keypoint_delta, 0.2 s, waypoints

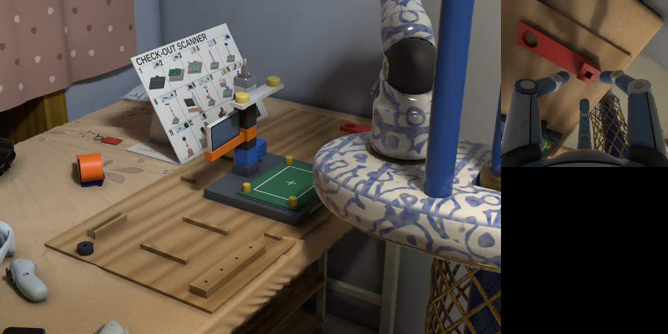R 375 743 1951, -6 100 3, 79 7 -61, 54, tips 0 -35 146, 30 18 147, -31 18 146. Base. Camera 829, 0 42 91, 100 1 0

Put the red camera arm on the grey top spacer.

R499511502504500499497501505t500500500i500500500m500500500 B500500500
